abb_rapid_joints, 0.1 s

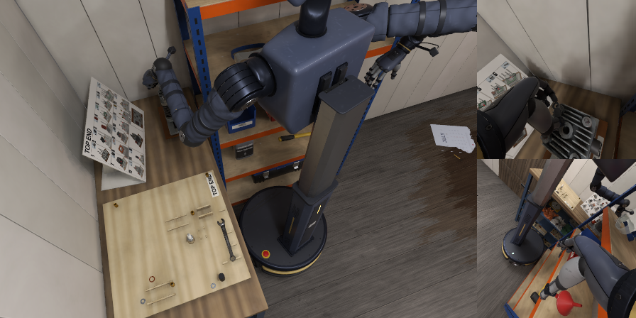R joints 72 143 -118 115 123 -70 -132, 17 -466 242, 0 0 -100, 13 99 0, 96, tips 15 -12 123, 21 106 124, 4 106 125, -13 107 122, -28 104 102. L joints 26 18 -14 86 7 -70 48, 646 267 187, 14 -21 -97, -86 -51 -1, 6, tips 17 -31 106, 18 -59 108, 6 -43 68, -10 -42 60, -21 -40 55. Torso joints 931. Base. Camera -428 561 1135, 46 -30 -83, -59 -81 -4
T_ROB_R: MoveAbsJ [72.1,143.0,-117.8,115.4,123.5,-69.8,-131.9], vmax, fine, tool0;
T_ROB_R: g_MoveTo 96.0;
T_ROB_R: Set_thumb [15.0,-12.0,123.1];
T_ROB_R: Set_index [21.1,105.7,124.2];
T_ROB_R: Set_middle [4.0,106.2,125.3];
T_ROB_R: Set_ring [-12.5,106.7,121.6];
T_ROB_R: Set_little [-28.1,104.4,102.2];
T_ROB_L: MoveAbsJ [25.8,18.5,-13.8,86.0,6.9,-70.3,48.1], vmax, fine, tool0;
T_ROB_L: g_MoveTo 5.8;
T_ROB_L: Set_thumb [17.0,-30.6,106.0];
T_ROB_L: Set_index [18.1,-59.3,108.2];
T_ROB_L: Set_middle [6.4,-43.5,67.8];
T_ROB_L: Set_ring [-9.7,-41.5,60.2];
T_ROB_L: Set_little [-21.5,-39.7,54.7];
Set_torso [930.8];
Set_base [0.0,0.0,0.0];

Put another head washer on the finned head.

T_ROB_R: Set_thumb [14.9,-11.9,123.1];
T_ROB_R: Set_index [21.1,105.6,124.3];
T_ROB_R: Set_middle [3.9,106.2,125.3];
T_ROB_R: Set_ring [-12.6,106.7,121.6];
T_ROB_L: MoveAbsJ [25.5,18.3,-13.9,85.4,6.8,-69.5,48.2], vmax, fine, tool0;
T_ROB_L: g_MoveTo 3.9;
T_ROB_L: Set_thumb [17.0,-31.5,104.8];
T_ROB_L: Set_index [19.0,-56.7,106.3];
T_ROB_L: Set_middle [6.4,-43.5,68.1];
T_ROB_L: Set_ring [-9.8,-41.6,60.3];
T_ROB_L: Set_little [-21.2,-39.7,54.8];
Set_base [0.0,0.1,0.0];
